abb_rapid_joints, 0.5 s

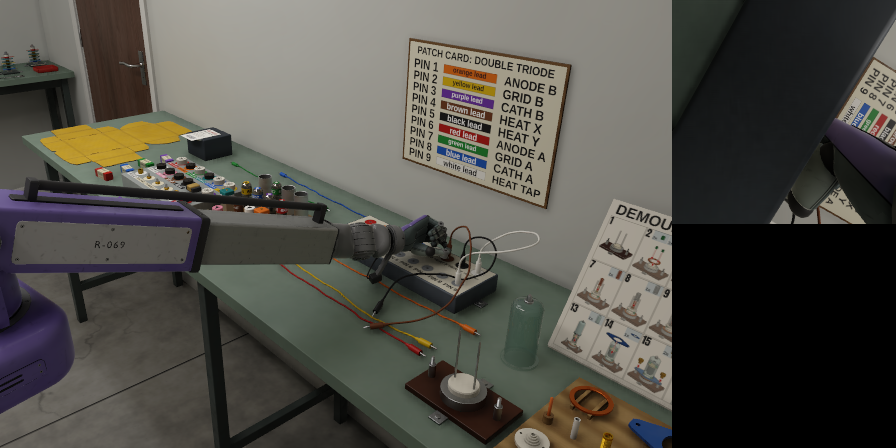R joints 12 71 277 -124 -19 45, 933 -279 66, 41 -89 -19, 91 41 2, 0, tips 17 39 104, 19 57 103, 7 33 71, -8 29 65, -17 31 57. Torso joints 714. Base. Camera -177 -829 708, 70 56 -43, 63 -78 1
MoveAbsJ [12.1,71.0,276.7,-123.8,-18.9,45.2], vmax, fine, tool0;
g_MoveTo 0.0;
Set_thumb [17.1,38.6,104.1];
Set_index [19.3,56.9,102.6];
Set_middle [6.8,32.6,70.9];
Set_ring [-7.8,28.9,64.7];
Set_little [-17.0,31.2,57.2];
Set_torso [714.2];
Set_base [0.0,0.0,0.0];

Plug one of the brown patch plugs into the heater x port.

MoveAbsJ [12.3,71.1,278.5,-116.4,-16.7,40.2], vmax, fine, tool0;
Set_thumb [22.4,66.8,78.6];
Set_index [25.9,34.1,80.4];
Set_middle [6.8,32.6,70.3];
Set_ring [-8.2,29.0,63.2];
Set_little [-16.2,31.3,57.7];
Set_base [0.0,-0.1,0.0];
